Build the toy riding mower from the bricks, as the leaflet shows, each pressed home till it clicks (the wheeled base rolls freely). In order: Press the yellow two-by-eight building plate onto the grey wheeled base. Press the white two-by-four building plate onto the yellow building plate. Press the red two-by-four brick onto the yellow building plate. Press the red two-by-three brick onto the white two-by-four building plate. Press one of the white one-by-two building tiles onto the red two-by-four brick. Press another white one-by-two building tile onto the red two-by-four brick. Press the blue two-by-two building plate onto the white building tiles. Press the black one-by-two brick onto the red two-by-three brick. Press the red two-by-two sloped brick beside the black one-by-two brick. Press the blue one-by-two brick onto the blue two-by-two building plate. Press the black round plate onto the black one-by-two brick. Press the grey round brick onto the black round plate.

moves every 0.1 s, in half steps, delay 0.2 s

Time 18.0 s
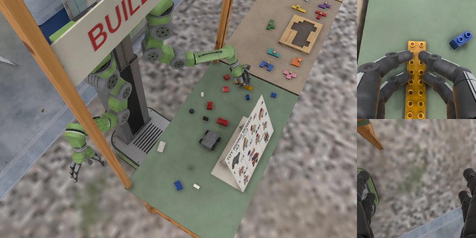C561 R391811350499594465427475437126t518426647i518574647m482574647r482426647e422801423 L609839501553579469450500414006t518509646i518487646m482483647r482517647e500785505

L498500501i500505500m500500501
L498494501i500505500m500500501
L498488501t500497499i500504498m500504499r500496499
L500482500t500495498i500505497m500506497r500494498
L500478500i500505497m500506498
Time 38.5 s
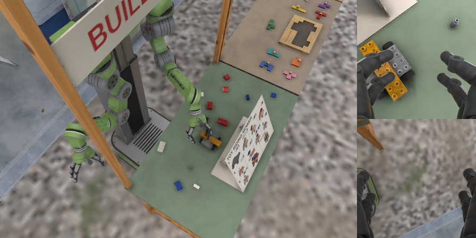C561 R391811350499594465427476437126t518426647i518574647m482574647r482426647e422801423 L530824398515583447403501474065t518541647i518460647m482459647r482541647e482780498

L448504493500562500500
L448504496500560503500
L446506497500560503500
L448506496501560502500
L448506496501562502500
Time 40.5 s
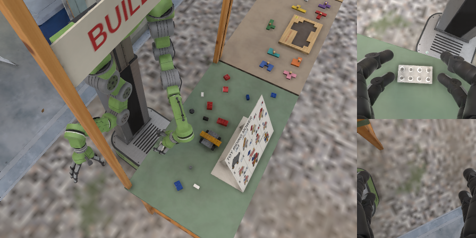C561 R391811349499594465427476437126t518426647i518574647m482574647r482426647e422801422 L476836395446583516527499596065t518541647i518460647m482459647r482541647e491775460

hold
hold
L501510502t500497500i500503500m500503500r500497500
L501518502t500492500i500508500m500508500r500492500
Lt500488500i500512500m500512500r500488500
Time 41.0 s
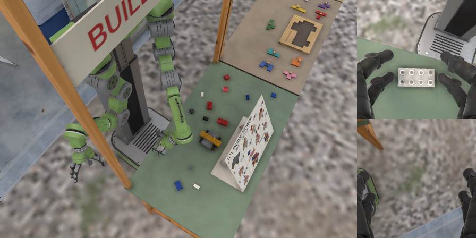C561 R391811349499594465427476437126t518426647i518574647m482574647r482426647e422801423 L475837395446583516529500596065t518541647i518460647m482459647r482541647e491776460

Lt500488500i500512500m500512500r500488500
Lt500498499i500503499m500503499r500497499
Lt500494498i500510497m500510498r500489498
Lt500493498i500511497m500513497r500486497
Lt500492498i500511497m500515497r500485497
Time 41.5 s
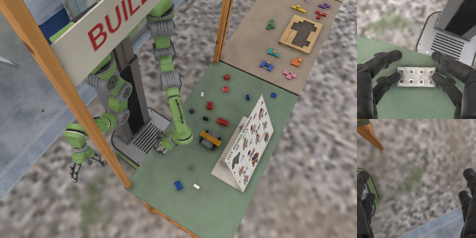C561 R391811350499594465427476437126t518426647i518574647m482574647r482426647e422801423 L475839395446583516529500596041t518529646i518472647m482468647r482532647e491777459

Lt500494498i500508498m500516496r500483496
Lt500496499i500505499m500517496r500482496
Li500505499m500519496r500480496
Lt500497500i500504499m500520495r500479495
L500502503t500497499i500504498m500522494r500478494
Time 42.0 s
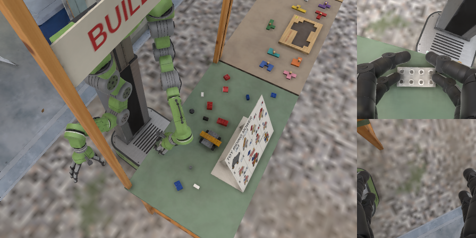C561 R391811349499594465427476437126t518426647i518574647m482574647r482426647e422801422 L475839395446583516529500596018t518519644i518485643m482468646r482532647e491777459

Li500503499
Lt500501500i500499500m500519495r500480495
L500500503t500503501i500497502m500518496r500482496
Li500496502m500516496r500483496
L500498503500500500500t500502501i500497501
L500496503
L500492503
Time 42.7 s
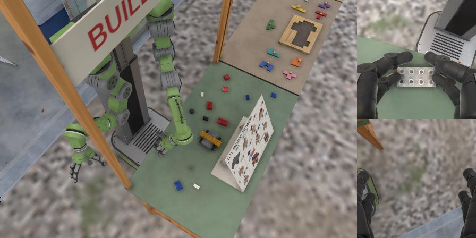C561 R391811349499594465427476437126t518426647i518574647m482574647r482426647e422801422 L475839395446583516529500596016t518518644i518486643m482469647r482532647e491777459

L500488503i500501500m500517496r500482496
L500486503t500499500m500518496
L500482503
L500476503
L501478502t500501500i500499500m500517496r500483496
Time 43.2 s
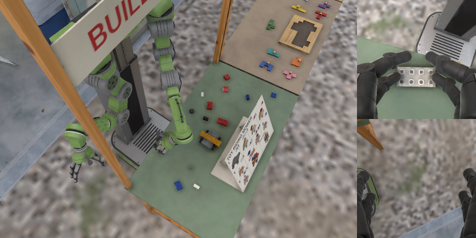C561 R391811349499594465427476437126t518426647i518574647m482574647r482426647e422801422 L475837395446583516529500596018t518519644i518485643m482468647r482532647e491776460

L501484502t500506502i500489503m500507499r500492499
Lm500509499r500491499
Lm500510500r500489500
Lm500511499r500488499
Lm500513498r500487498
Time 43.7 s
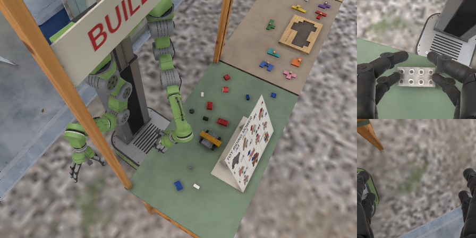C561 R391811349499594465427476437126t518426647i518574647m482574647r482426647e422801422 L475833395446583516529500596029t518523646i518478646m482468647r482532647e491774460

Lm500514497r500486497
L500496503m500515497r500485497
L507488503500498500500m500517496r500483496
L517480503500492500500m500518496r500482496
L534476503500482500500m500519495r500481495
L554474503500470500500m500520494r500480494
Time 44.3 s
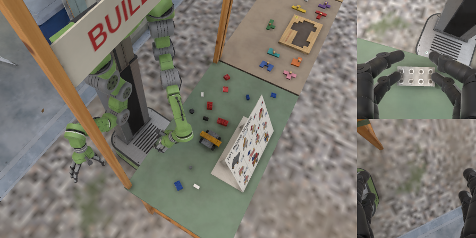C561 R391811349499594465427476437126t518426647i518574647m482574647r482426647e422801422 L476832395446583516528500596033t518524646i518475646m482468648r482531648e491773460

L571476503500460500500m500522494r500479493
L584480504500452500500m500523493r500478493
Re500498500 L590484502500448500500m500524493r500476492e523508533
L591486504500448500500m500525492r500475492e521508529
L590488505500450500500m500526492r500474492e520506528
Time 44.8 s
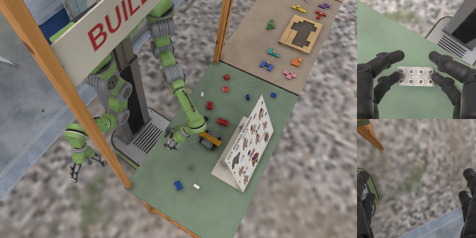C561 R391811350499594465427476437126t518426647i518574647m482574647r482426647e422801422 L491826395444583499498500600033t518524646i518475646m482468648r482531648e496772466

L590490502499450498500m500527491r500473491e517504524
Re500498500 L588496503502448499500m500529490r500472490e516508523
L591498504502448499500m500530490r500471490
L591502504499448498500m500531489r500470489
L588504503499450498500m500532488r500469488
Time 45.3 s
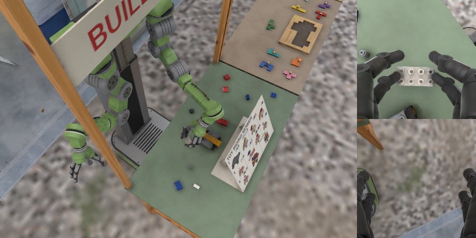C561 R391811349499594465427476437126t518426647i518574647m482574647r482426647e422801423 L516824394450583473452499588033t518524646i518475646m482468648r482531648e501774473

L577508504499456498500m500533488r500468488
L561512503500464497500m500534487r500467487
L538516502500478497500m500535486r500466486
L520516500499490498500m500536485r500465485
L507512503m500537484r500464485
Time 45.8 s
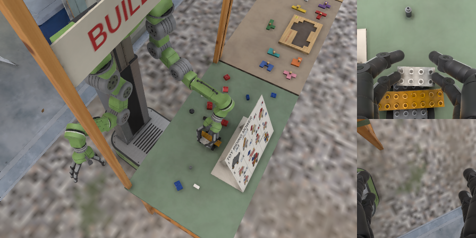C561 R391811350499594465427476437126t518426647i518574647m482574647r482426647e422801423 L538826394465583456420499560033t518524646i518475646m482468648r482531648e505776477

L501504502m500538484r500463485
Lm500539484r500462484
Lm500539483r500461483
Lm500540483r500460483
Lm500541483r500459483
Lm500541482
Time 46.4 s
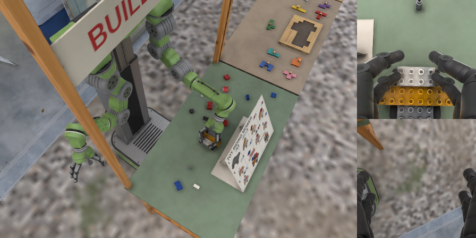C561 R391811350499594465427476437126t518426647i518574647m482574647r482426647e422801423 L541828394468583454418500557033t518524646i518475646m482469648r482531648e506777477

L500502503m500542482r500458482
L501504504
L501506504
L500508503
L500508503
L500504503
L500502503
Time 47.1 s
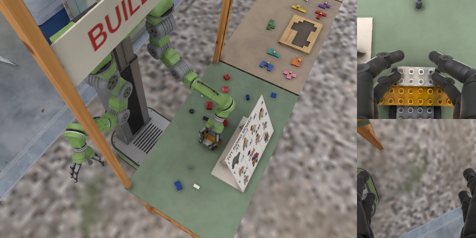C561 R391811350499594465427476437126t518426647i518574647m482574647r482426647e422801423 L541830395468583454418500557033t518524646i518475646m482469648r482531648e506777477

L498502501
hold
hold
hold
L498512501
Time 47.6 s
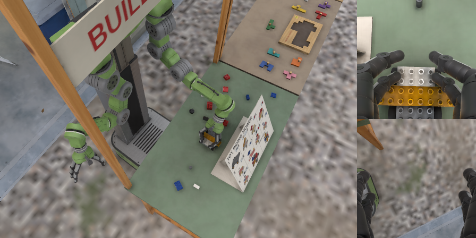C561 R391811350499594465427476437126t518426647i518574647m482574647r482426647e422801423 L541830395468583454418500557033t518524646i518475646m482469648r482531648e506777477

L498520501
L498526504m500542482r500457482
L498532504
L500534503
L498536504
